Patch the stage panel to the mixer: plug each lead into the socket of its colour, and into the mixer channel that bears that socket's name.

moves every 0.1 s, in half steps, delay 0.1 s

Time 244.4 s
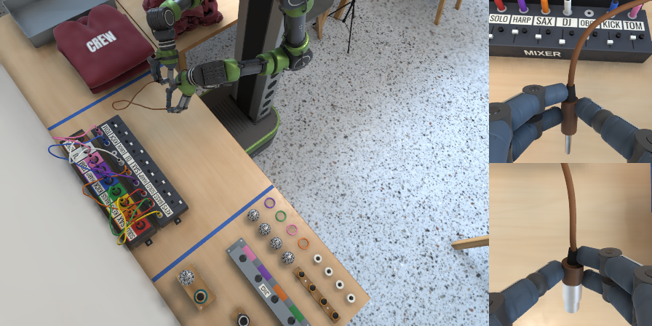C569 R439774437466590472430495571010t500487644i512513646m488515646e481743541 L454765400447573456439503579006t500512644i512489646m488488647e569741451

R434426466467504532500 L457472468478500523500
R425436456470504532500 L449476464478500523500
R417450444472502529500 L443480461480500523500
R412462434475502526500 L436484461480500523500
R410474430476500524500 L432488459480500523500
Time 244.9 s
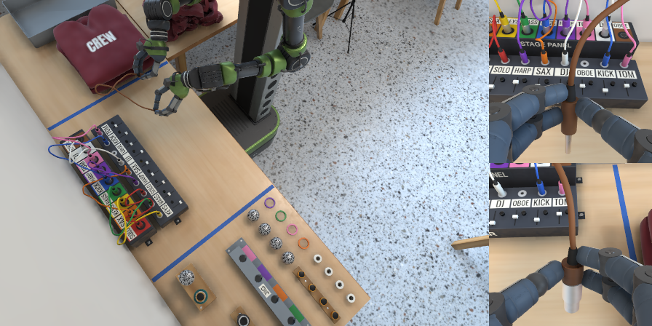C569 R424758429445570455433496574010t500487644i512513646m488515646e482743540 L443759393435554446439505579006t500512644i512489646m488488647e566742449

R413482427479500521500 L430494458482500521500
R413486427482500521500 L430496458482500521500
R413486427482500521500 L431496461482500521500
R413484427482500521500 L429496462482500521500
R413484427482500521500 L429496462482500521500
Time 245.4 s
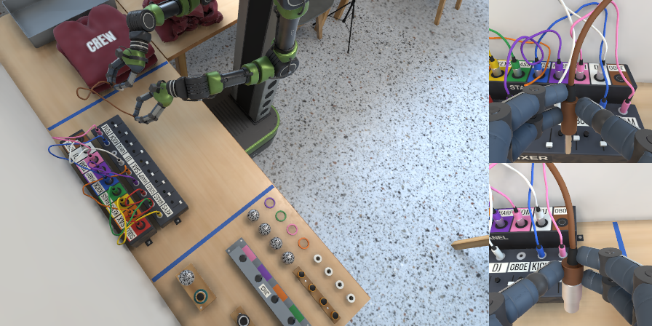C569 R403754413434552446434495575010t500487644i512513646m488515646e475745526 L427757384428535440438505578006t500512644i512489646m488488647e555744443

R414482425482500521500 L431498461482500521500
R414482425482500521500 L431502461482500521500
R415482427479500521500 L434512464483502520500
R416488429479500521500 L438524468483500520500
R419504432482500521500t500518492i500486494m500481492 L448540471484500515500
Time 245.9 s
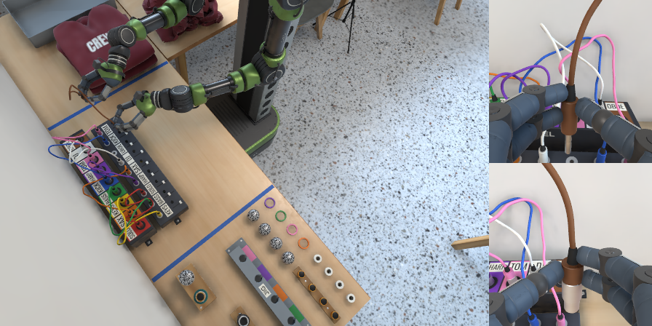C569 R383750397427533440435495576010t500487644i512513646m488515646e464744511 L411757376424515437437505578006t500512644i512489646m488488647e542745436

R425526437484500518500 L459552477488500511500
R444554451488500514500 L472560484493500508500
R461576469492500509500 L482564487496500505500
R478590483 L491568492497500503500
R488592490 L494566495
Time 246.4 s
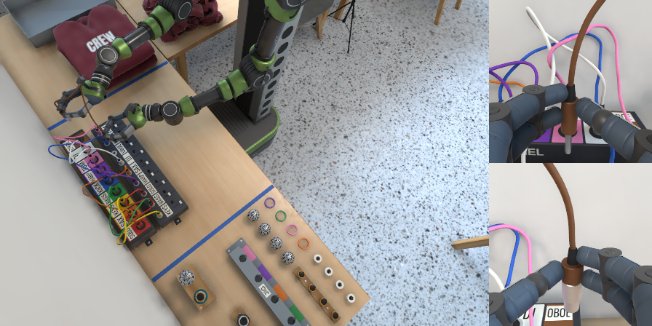C569 R367757385424517437436495576010t500487644i512513646m488515646e454741499 L402768371423503436437505577006t500512644i512489646m488488647e531745431

R499586486 L495566496
R510574479 L495562496
R521552473 L497552497
R526534473 L498540499
R521514479 L500524500
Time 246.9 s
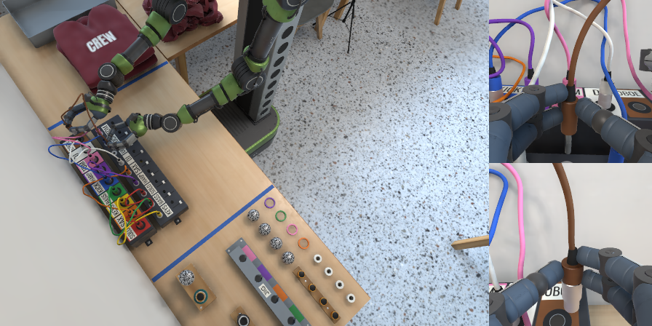C569 R367775381424516437436495576010t500487644i512513646m488515646e449738493 L400783370423502436437506577006t500512644i512489646m488488647e524743427

hold
R504500498t500519491m500483493
hold
hold
hold
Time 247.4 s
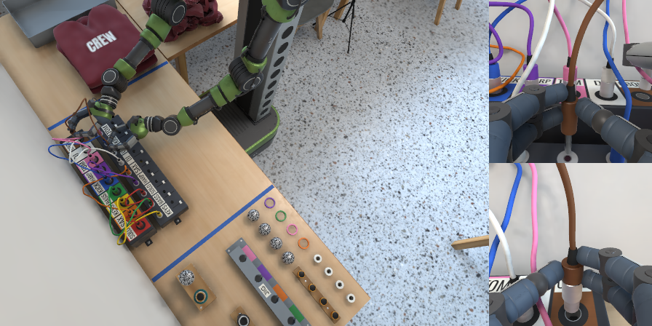C569 R369777378424516437436494576010t500487644i512513646m488515647e449737491 L400786369423502436437506577006t500512644i512489646m488488647e522743426

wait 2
R502500501500500503500
R503506500502500504500
R503508500503500505500 L502504501499500502500
R503510500505500507500 L502512501497500503500
R503510500 L502514501
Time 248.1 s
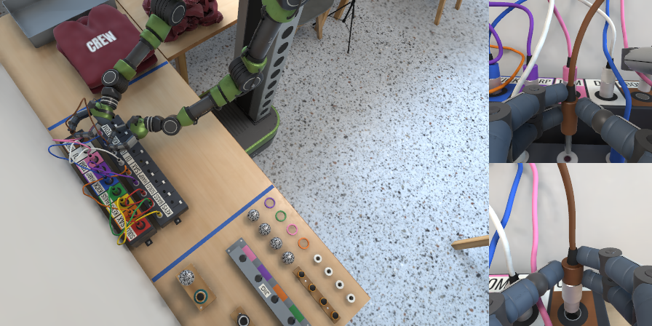C569 R369778377424516437436492576010t500487644i512513646m488515647e449737490 L400786369423502436437506577006t500512644i512489646m488488647e522743426

R502512501 L502514501
R503512503 L502512501
R503510503 L502510501
L502508501
R502502501
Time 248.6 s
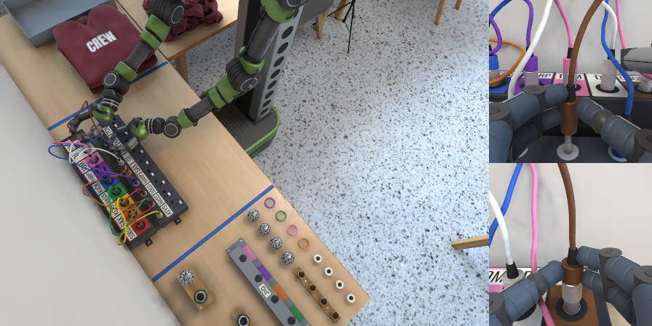C569 R369781377423515438436490576010t500487644i512513646m488515647e448736489 L400789369423501436437506577006t500512644i512489646m488488647e520742425

R502500501 L502500501
hold
hold
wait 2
R502506501 L502508501
R502512501 L502516501
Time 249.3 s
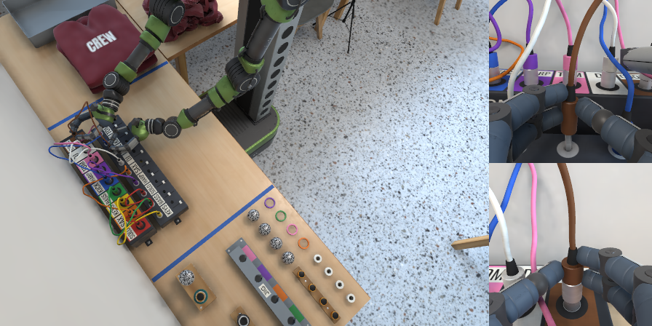C569 R369782377423515438436490576010t500487644i512513646m488515647e448736489 L400790369423501437437506577006t500512644i512489646m488488647e519742425

R502518501 L502524501
R502520501 L502526501
R502516501
L502514501
hold
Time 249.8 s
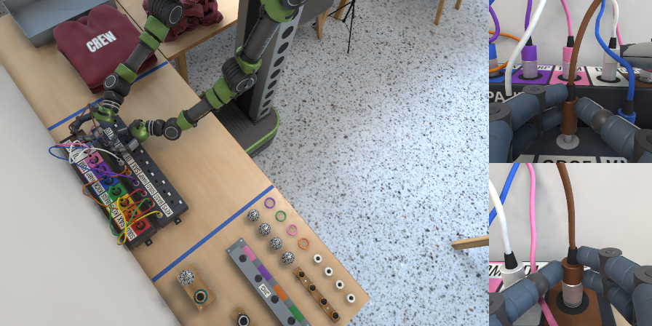C569 R369783377423514437436490576010t500487644i512513646m488515647e447735487 L400793369423500437437506577006t500512644i512489646m488488647e515740423

hold
R500510503
L504512501
R502514504 L503518503503500497500
R503518503 L502526501504500495500
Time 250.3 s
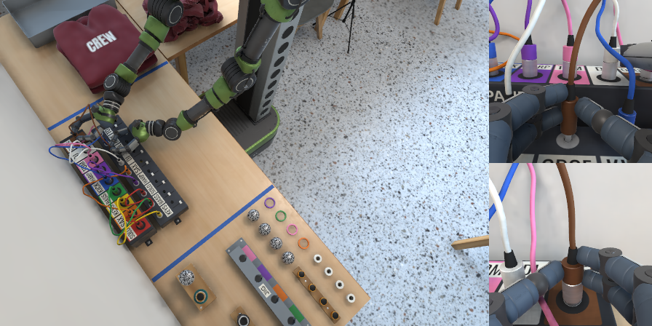C569 R369784377423514437436490576010t500487644i512513646m488515647e446735487 L400793369423500437437506577006t500512644i512489646m488487647e515740422

R503522503 L502532501507500492500
R503518503 L502536501507500492500
R503516503503500497500 L502526501505500494500
R502516501505500494500
hold
